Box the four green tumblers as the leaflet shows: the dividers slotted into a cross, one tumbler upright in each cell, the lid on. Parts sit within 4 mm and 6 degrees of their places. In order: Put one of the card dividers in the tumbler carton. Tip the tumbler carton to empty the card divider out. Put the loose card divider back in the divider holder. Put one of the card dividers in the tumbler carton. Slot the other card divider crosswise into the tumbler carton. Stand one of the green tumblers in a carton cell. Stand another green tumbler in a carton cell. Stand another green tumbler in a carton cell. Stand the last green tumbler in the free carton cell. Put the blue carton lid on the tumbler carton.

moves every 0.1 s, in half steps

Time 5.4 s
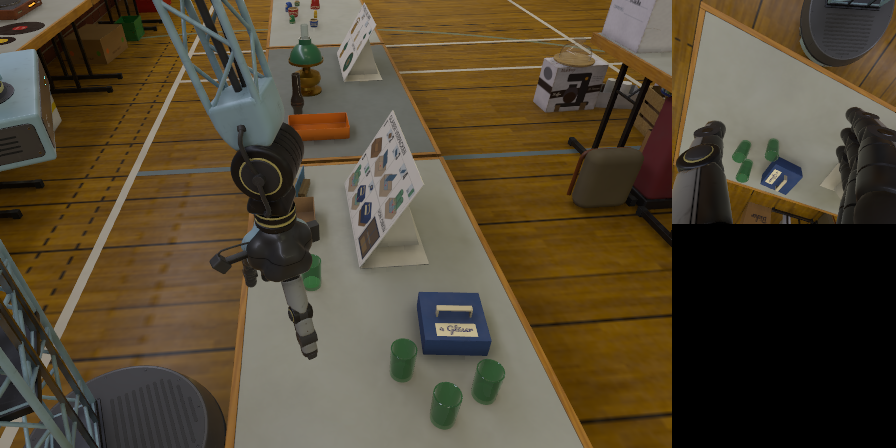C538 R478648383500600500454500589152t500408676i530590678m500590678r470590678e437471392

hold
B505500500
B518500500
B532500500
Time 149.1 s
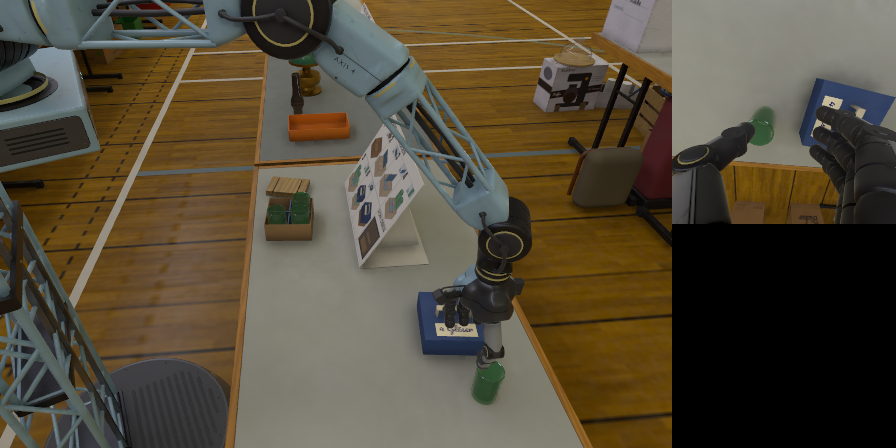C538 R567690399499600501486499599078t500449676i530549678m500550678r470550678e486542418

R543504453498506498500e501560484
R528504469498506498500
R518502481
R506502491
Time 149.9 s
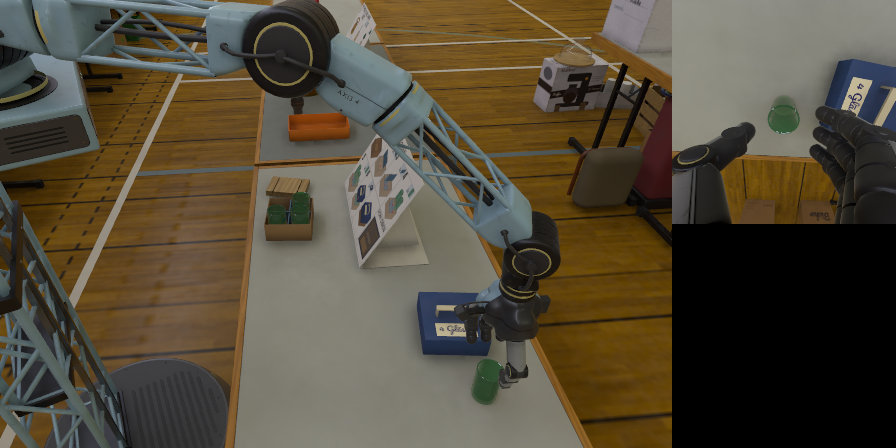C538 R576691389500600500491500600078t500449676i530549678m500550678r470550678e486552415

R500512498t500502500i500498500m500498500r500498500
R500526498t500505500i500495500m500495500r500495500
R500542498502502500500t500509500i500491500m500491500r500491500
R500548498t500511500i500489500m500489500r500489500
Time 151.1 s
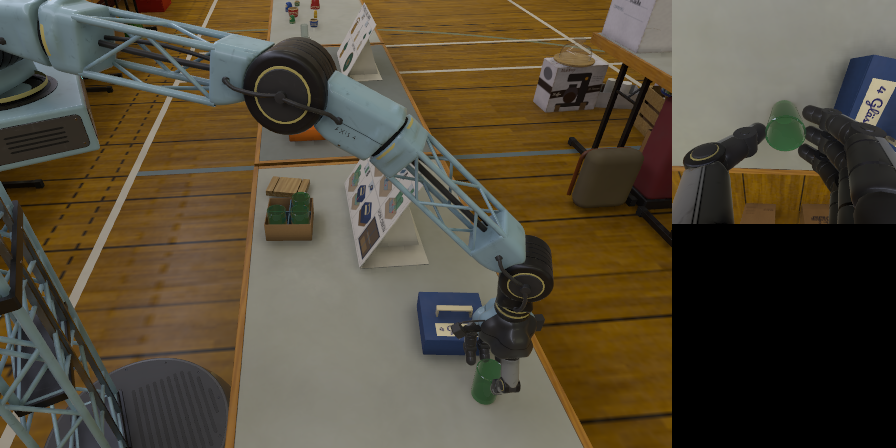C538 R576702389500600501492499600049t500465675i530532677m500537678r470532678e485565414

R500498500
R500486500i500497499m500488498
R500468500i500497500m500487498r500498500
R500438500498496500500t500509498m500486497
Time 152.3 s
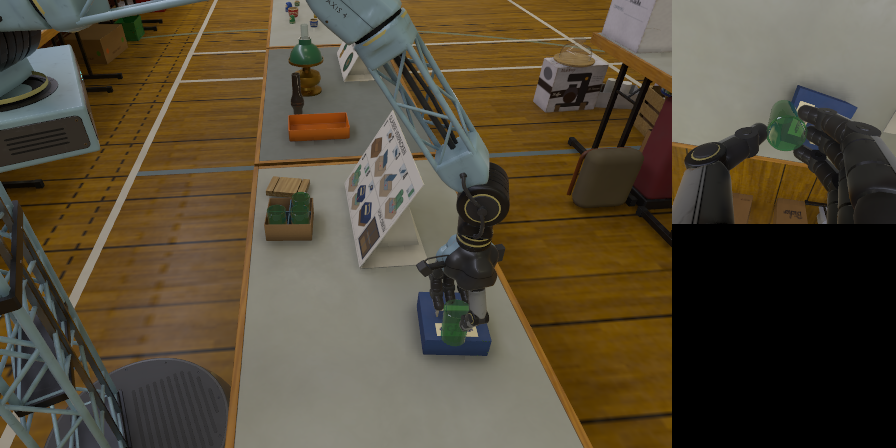C538 R558679411501600500476500597048t500467675i530526677m500538679r470525676e484522427

R429496586500490502500e492452553
R431498587500490502500e489456557
R430498589500490502500e488460553
R431498587502488502500e487462548
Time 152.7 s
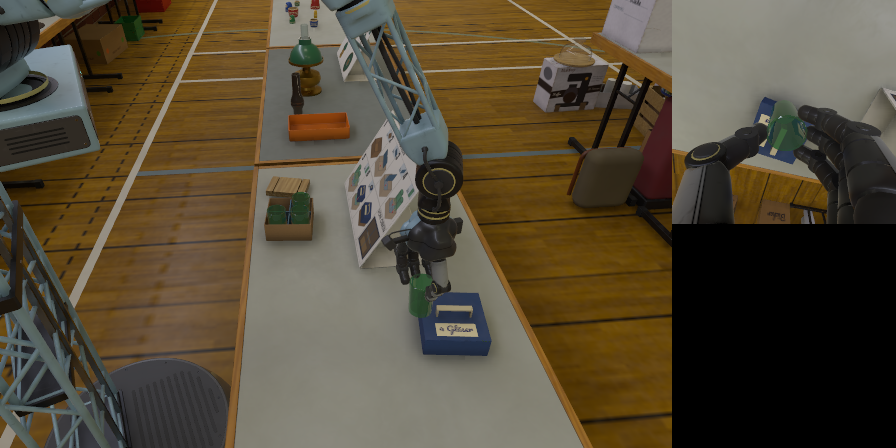C538 R544679429501600500469500595048t500467675i530526677m500538679r470525676e482512439

R431498587502488502500
R431498587500490502500
R431498587500490500500
R431496587500490500500
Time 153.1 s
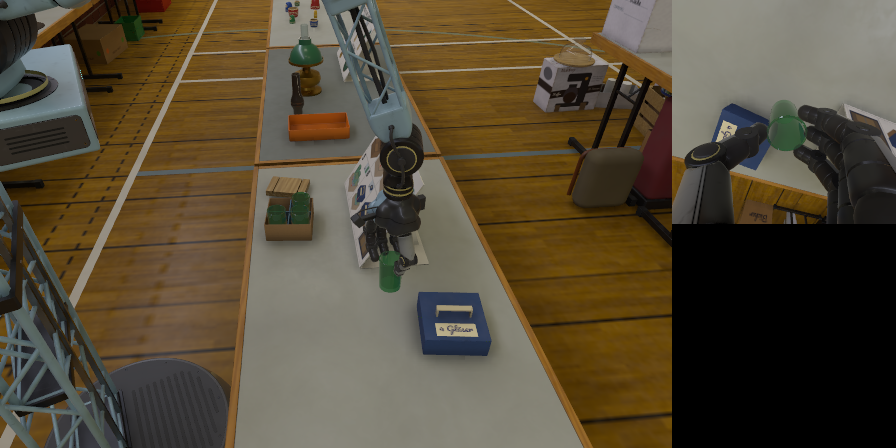C538 R529679448501600500461500592048t500467675i530526677m500538679r470525676e479505450

R431498585500490502500
R433498587502490502500
R431498587502490502500
R429498586500488502500e477484571
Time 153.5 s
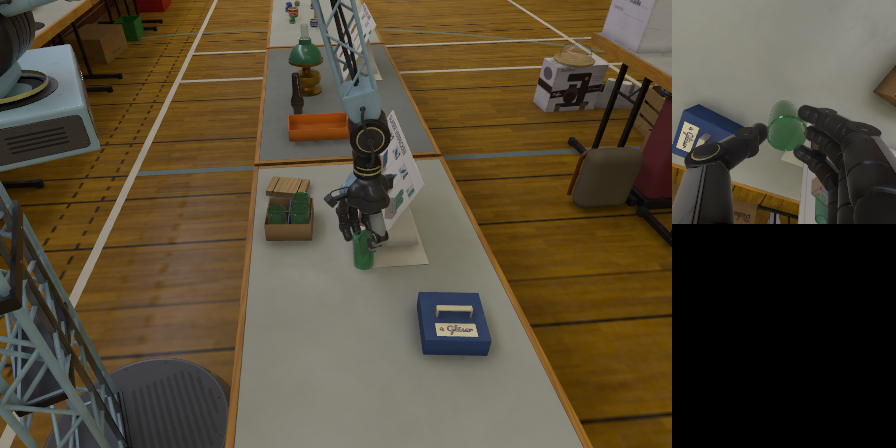C538 R514678466500600501454499589048t500467675i530526677m500538679r470525676e475500462

R431498587500488500500e473486576
R433498587500490500500
R431498585500490502500t500509499i500499500m500485497
R431498585500490502500
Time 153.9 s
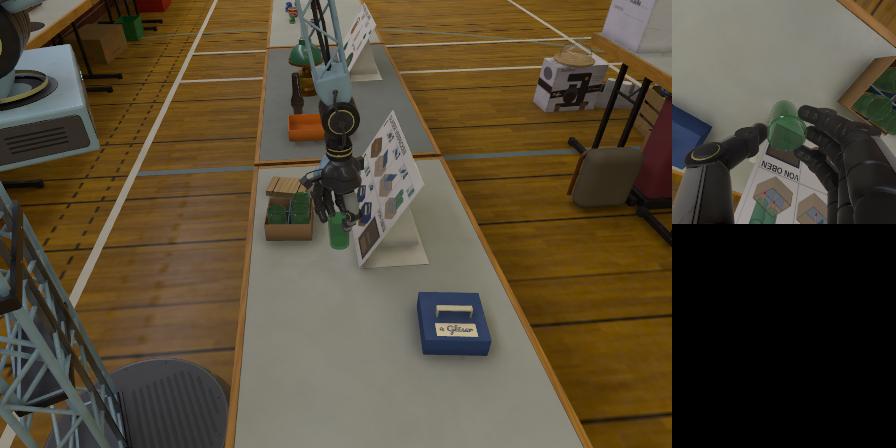C538 R499678485500600500447500585048t500467675i530526677m500538679r470525676e469497478

R431498587500490500500
R429498588500488500500
R431498587502488500500
R431498585502490500500
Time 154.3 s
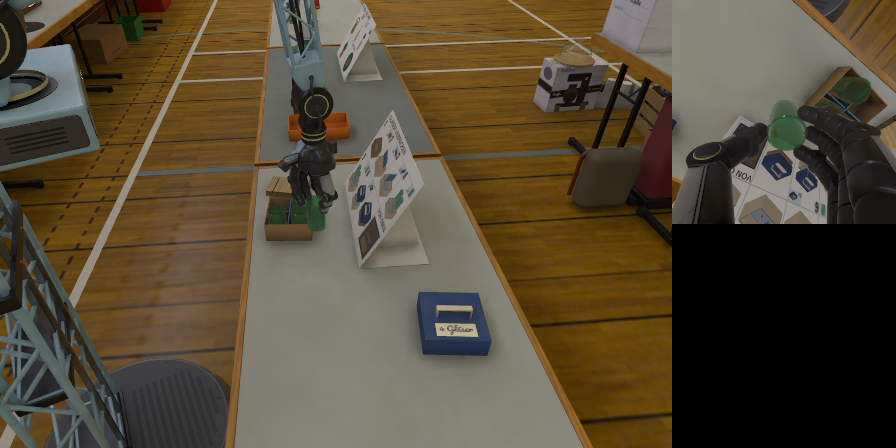C538 R485678504500600500441500580048t500467676i530526677m500538679r470525676e461496493

R431498587500490500500
R428498588500490502500
R431498587500490502500
R436498582500490500500t500510498i500499500m500484497r500499501
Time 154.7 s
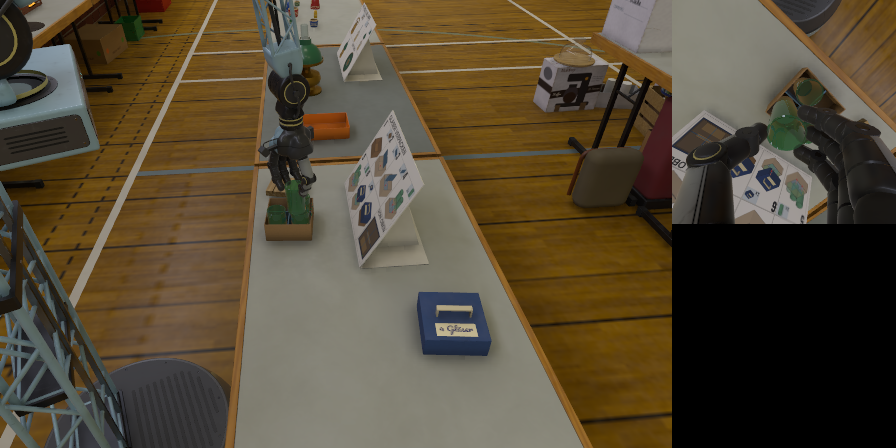C538 R470678522499600500435499576048t500467676i530526677m500538679r470525676e450495509

R439498576500490500500
R447498565500492500500e447500555
R458498551500494500500e455500543
R471498535502494500500e471500527
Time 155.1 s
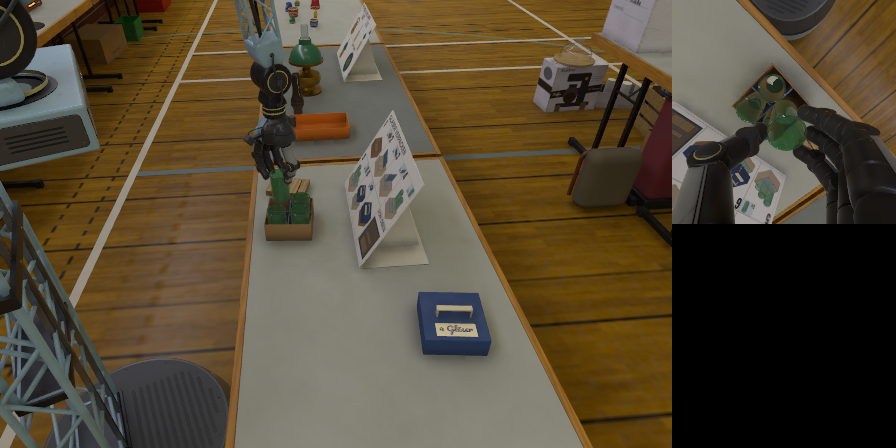C538 R459678535500600500431500572048t500467676i530526677m500538679r470525677e439495521

R484498521e483500515
R492498509e495500505
R498500502
hold
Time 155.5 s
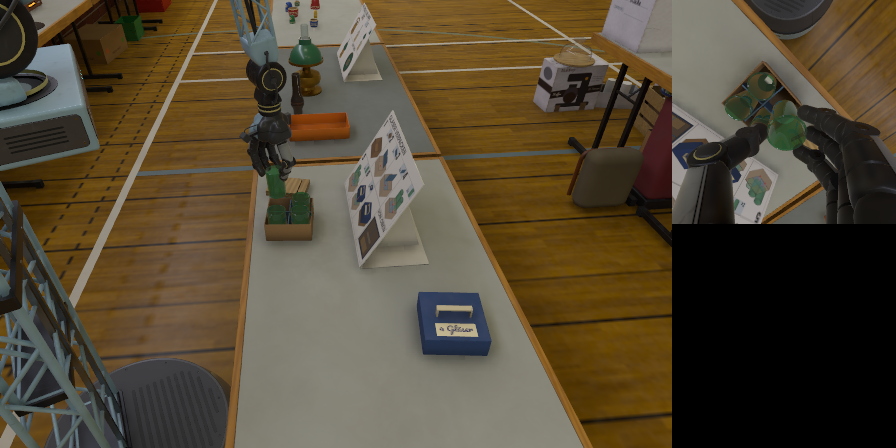C538 R456677540499600501429499571048t500467676i530526677m500538679r470525677e436495523

hold
R505508497500500502500
R507522495501502504500
R507548495
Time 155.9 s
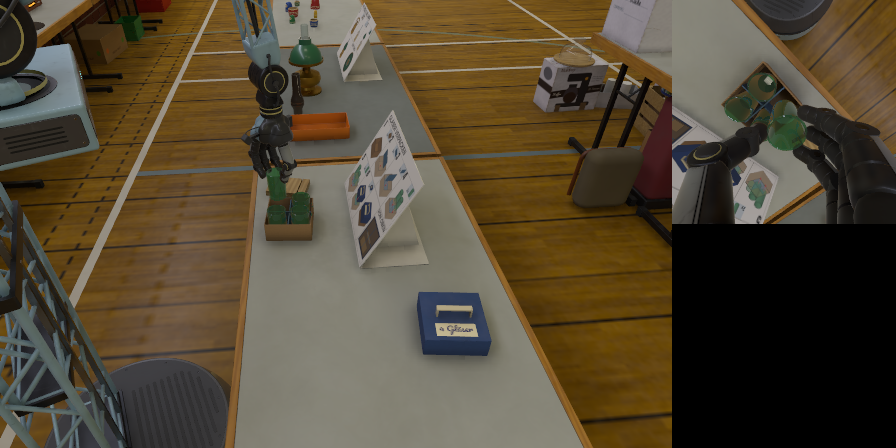C538 R457680539498600501430498571047t500467676i530526677m500538679r470525677e439498522

R505568497
R498572500
R498566502
R500552498
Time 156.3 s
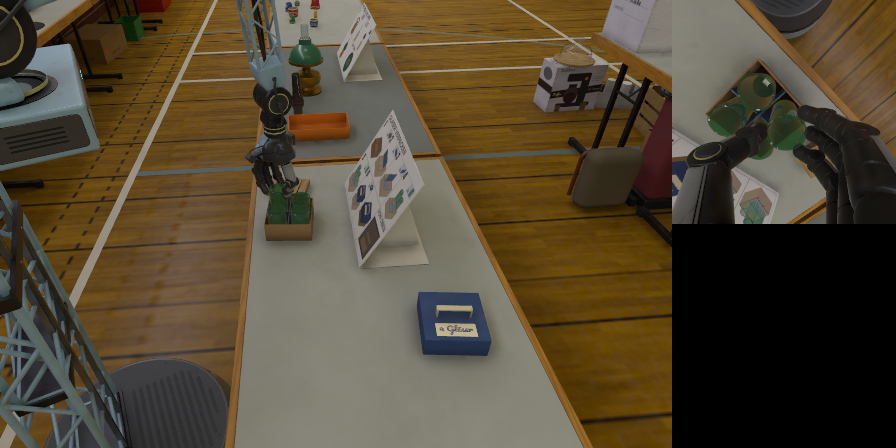C538 R457694539497600501430497571048t500467676i530525677m500538679r470525677e445511524

R500536498
R500522500
R500514500
hold
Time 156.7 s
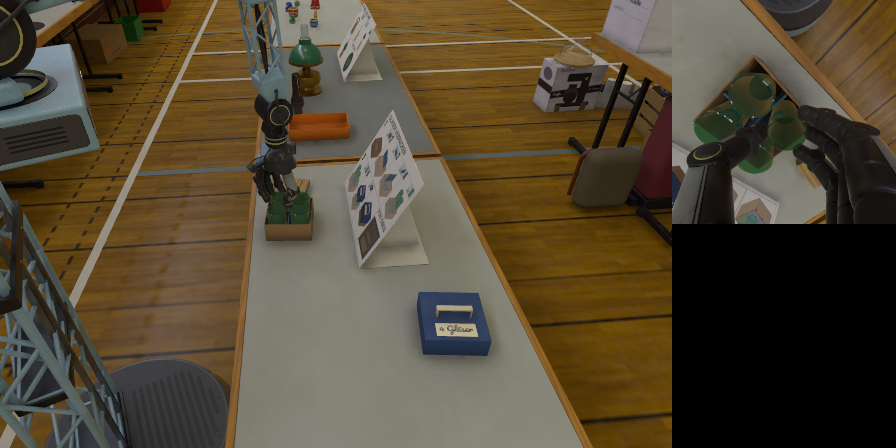C538 R457701539497600501430497571048t500467676i530525677m500538679r470525677e447517525

hold
R500500500
hold
Rt500508498m500487497
Rt500503499m500496499
Rt500499500i500501500m500501500
R500498500r500501500
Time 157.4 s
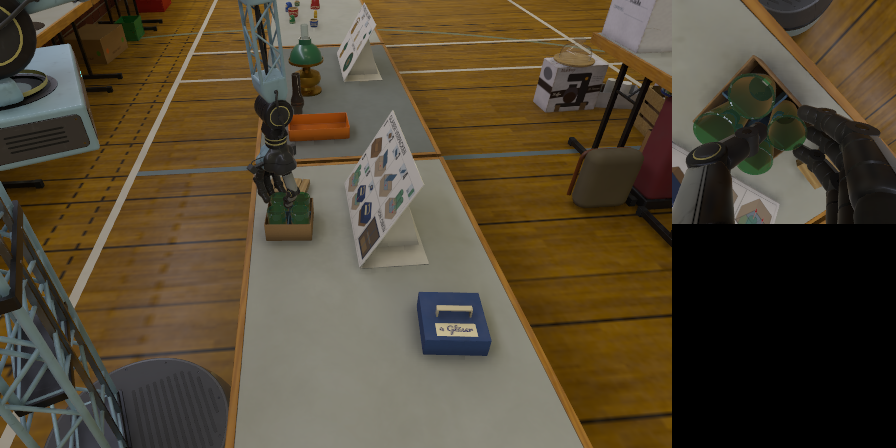C538 R457701539498600501430497571050t500466676i530526677m500539679r470525677e447517525

R500496500t500499500i500502500m500501500r500502500
Rt500499500i500502500
Rt500497500i500504500m500503500r500504500
Rt500493499i500509500m500506499r500509500
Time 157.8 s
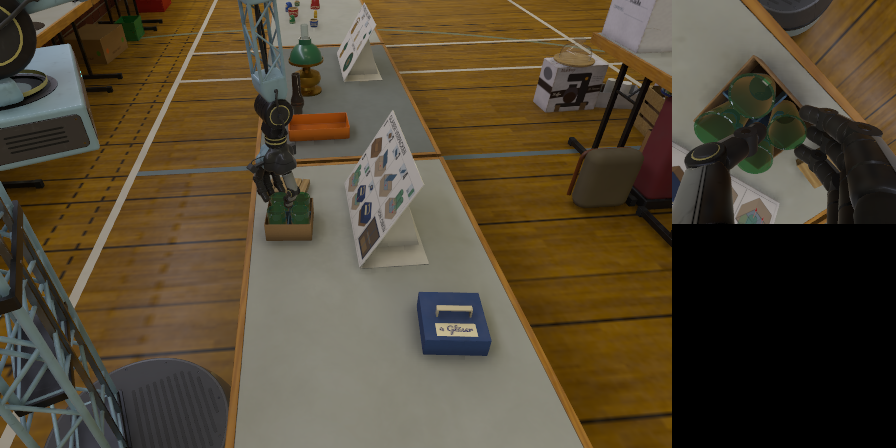C538 R457700539498600501430497571054t500464676i530529677m500541679r470528677e447517525

Rt500491500i500512501m500507500r500514501
Rt500493500i500511501m500504500
Rm500501500
R500498500t500499500m500499499
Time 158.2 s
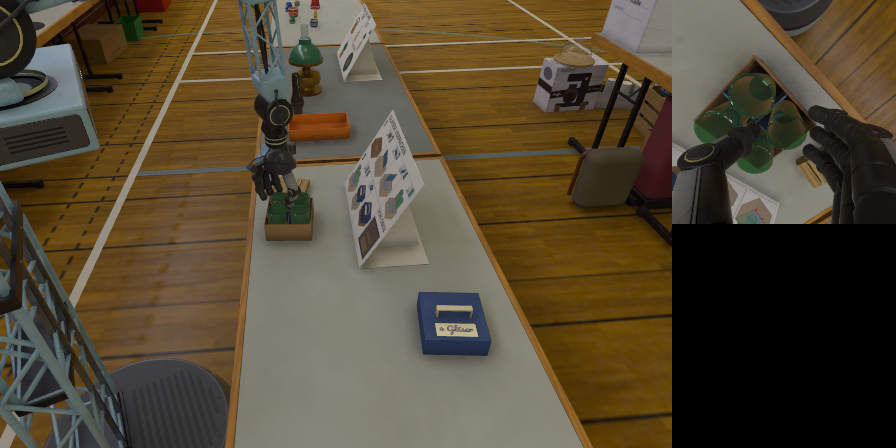C538 R457700539498600501430497571066t500457676i530540678m500546679r470540678e447517525

R498486502t500496500i500505500m500502499r500505500
R496472501500502500500t500493500i500508500m500506500r500508500
R505464487500514500500t500490500i500510500m500510500r500511500
R520464469500528500500t500488500i500511500m500511500r500512500
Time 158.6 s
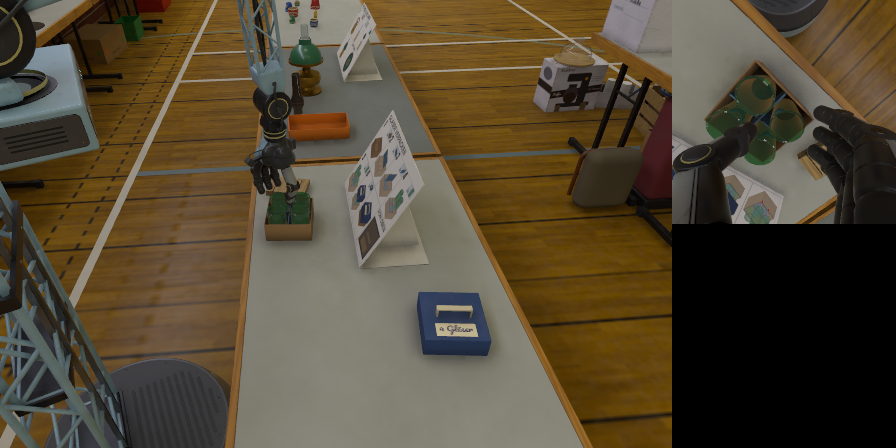C538 R458694537498600501435498576079t500450676i530549678m500552678r470549678e446512523

R535478443500536500500t500487500i500512500m500512500r500512500
R544490429500538500500t500489500i500510500m500510500r500510500
R546498419498538500500m500505500
R547498421500538500500m500501500
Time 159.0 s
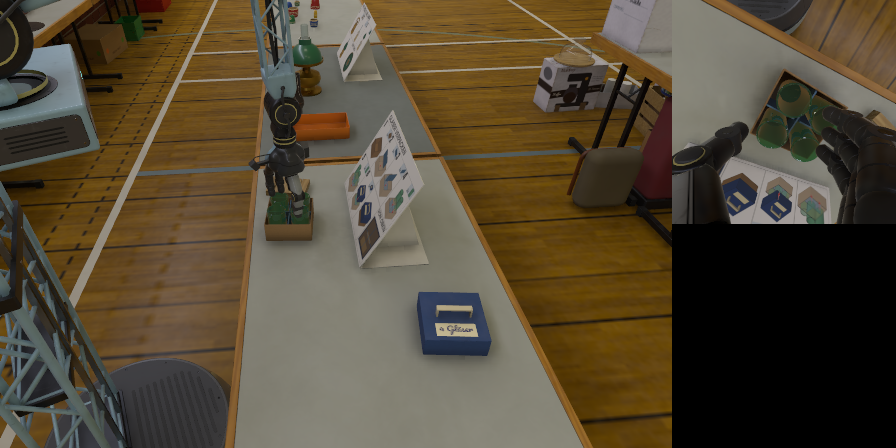C538 R467692522499600502459498591101t500439676i530559678m500562678r470559678e454508513

R545498421500538500500m500499500
R548498419500538500500m500498500
R548498419500538500500
R547498421500538500500
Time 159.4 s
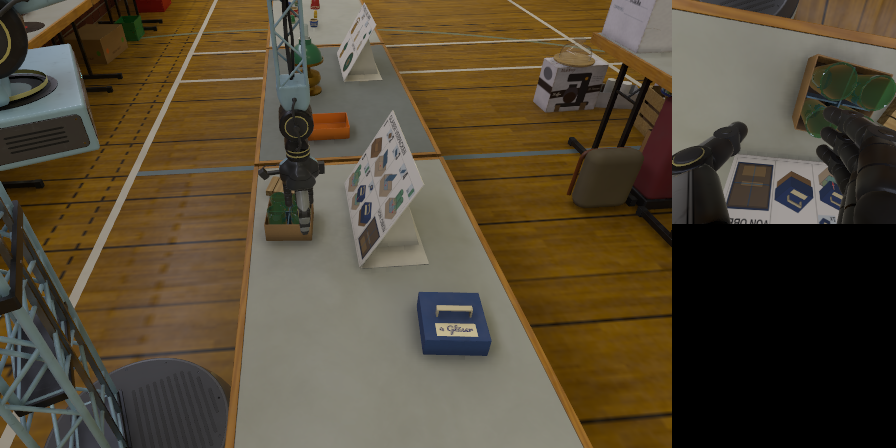C538 R476692507499600502483498598100t500438676i530560678m500561678r470560678e464508497

R547496421498538500500
R547496421498538500500
R549498424500538500500
R553498424500538500500
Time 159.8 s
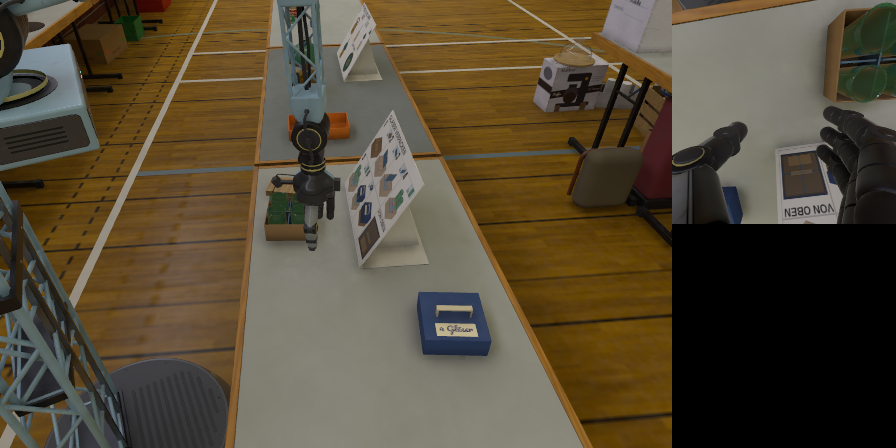C538 R486691490500600502512498599100t500438676i530560678m500561678r470560678e471507483

R554498427500538500500
R556496431500538500500e513500464
R559496434498538500500e511508472
R565496437498540500500e511508476
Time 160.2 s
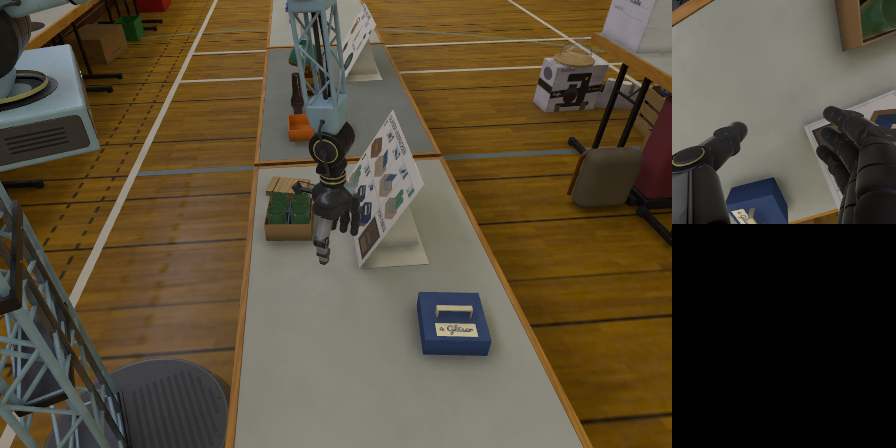C538 R500691474500600501543499590100t500438676i530560678m500561678r470560678e475508474

R569498438500540500500e509510483
R568498442500538500500e508516491
R571498448498538500500e509522496
R574498451498538500500e508524501
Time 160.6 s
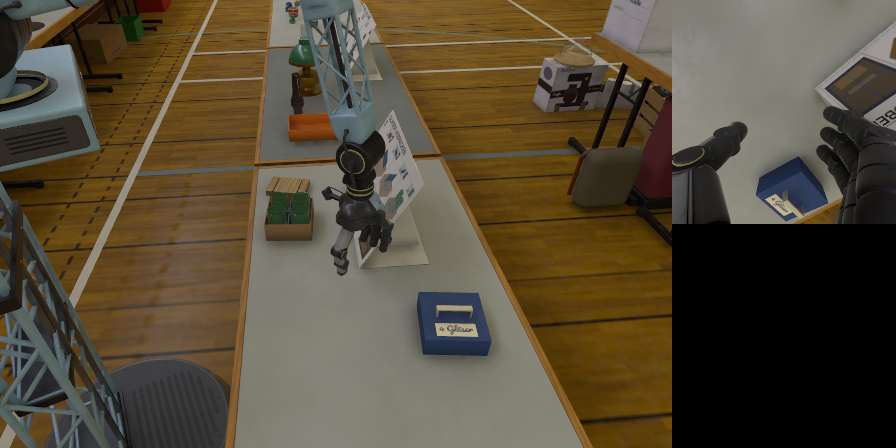C538 R515690462500600501567499574100t500438676i530560678m500561678r470560678e477511471

R578498452500538500500e507528507
R578498454500538500500e509534508
R581496456498538500500
R581498456498538500500
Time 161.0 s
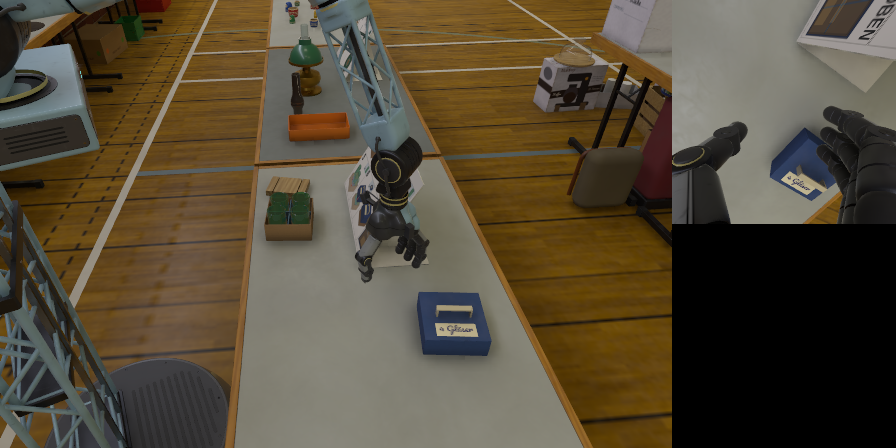C538 R529690453500600500583500555100t500438676i530560678m500561678r470560678e479519473

R581498456500538498500
R579498456500538498500
R582496454498538498500
R582498454498538500500
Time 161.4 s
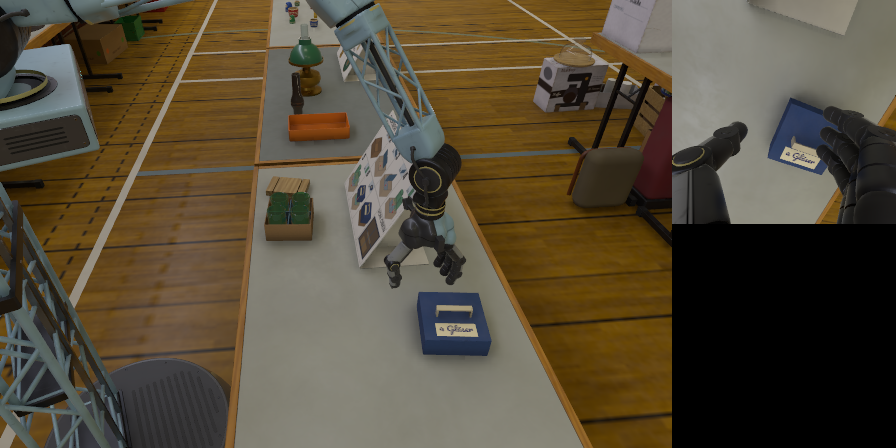C538 R549689442500600500597500526100t500438676i530560678m500561678r470560678e481529472

R578502454500536500500e514562482
R572508454500534498500
R556510462500528498500
R538510471500522498500
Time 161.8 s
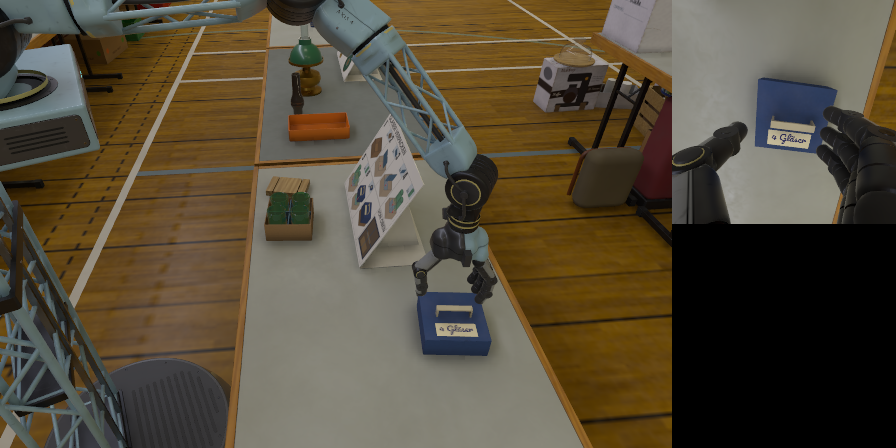C538 R563690433499600500600501503100t500438676i530560678m500561678r470560678e484542467

R524508482500516498500
R512506490500510498500
R505504495
hold
